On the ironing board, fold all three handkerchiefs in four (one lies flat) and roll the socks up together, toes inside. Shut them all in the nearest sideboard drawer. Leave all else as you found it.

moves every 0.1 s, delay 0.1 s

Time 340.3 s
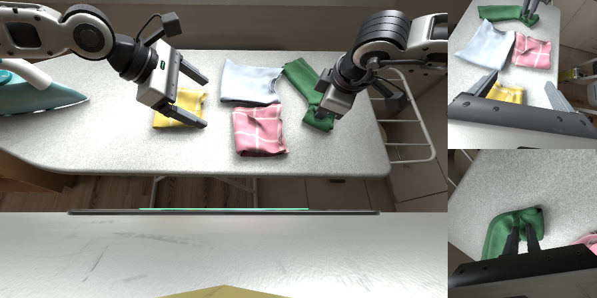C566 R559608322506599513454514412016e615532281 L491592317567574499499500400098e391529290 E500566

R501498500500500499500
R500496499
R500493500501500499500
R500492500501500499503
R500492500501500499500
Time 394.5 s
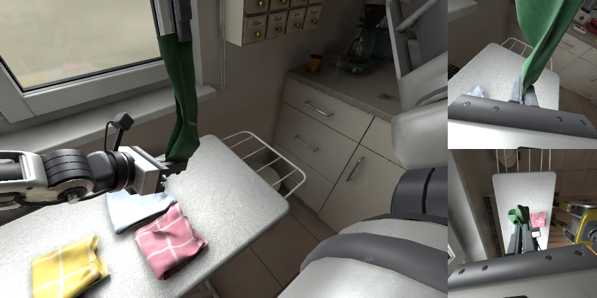C543 R484526341500600500573500431004e551493328 L478588332561553559575486435004e405519254 E463543

R498503499e498501500 L499500500481483481500e504493503
R499502499 L501499500479482479500e506492502
R499503499 L501500500478481478500e506492502
R498504499 L500500500478481478500e506492503
R498504499 L500500500477481477500e504495502
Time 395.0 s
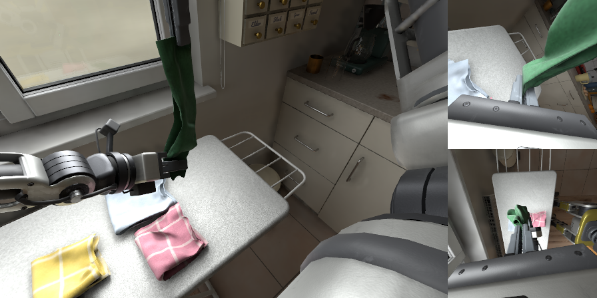C543 R483527341500600500573501431004e551494328 L478588332561553559577441473004e406517254 E463543

R497504498 L500499500477480477500e502497501
R498505498 L500501500477480478500e501501501
R498505498 L500500500477480478500e500500500
R498505498 L500500500478480478500e502497501
R498505498 L500500500478481478500e502498501
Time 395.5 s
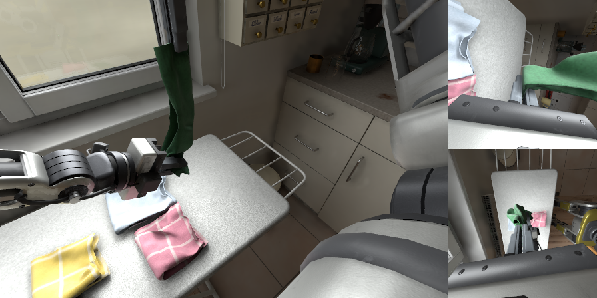C543 R482529340500600500573500432004e551494329 L478588332561553559546416528004e407516255 E463543

R498504498 L500500500479482479500
R497504498 L499500500480482480500e496505498
R497504498 L500500500480483480500
R497505498 L500500500481483481500e486521494
R498505498 L499500500480483480500
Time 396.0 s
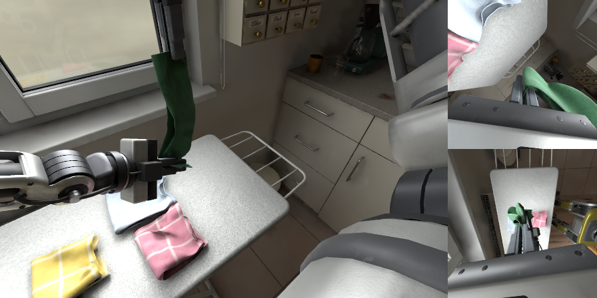C543 R481532339500600500573500432004e550495329 L478588332561553559498426568004e406517254 E463543

R498505498 L499500500480482480500
R498505498 L500500500480482480500
R498505498 L501500501480483481500
R497505498 L500501500480483481500
R497504498 L499500500481483481500
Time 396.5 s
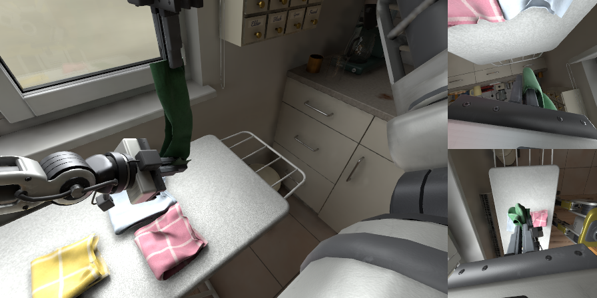C543 R480535338500600500573501431004e549496330 L478588332561553559452465580004e403522253 E463543

R498504498 L501499500481483481500
R498505498 L501500500480483480500
R497505498 L500500500480482480500
R497505498 L499501500480482480500
R498505498 L500500500480482480500
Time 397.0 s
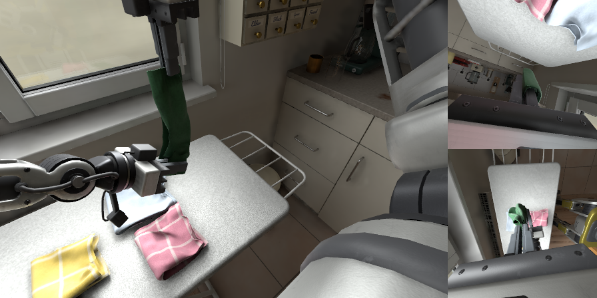C543 R478537337500600500573500432004e549496330 L478588332561553559424516563004e404521253 E463543

R498505498 L500500500480482480500
R498504498 L500500500480483481500
R498504498 L500500500480483481500
R498505498 L500499500481483481500
R497505498 L500500500481483481500
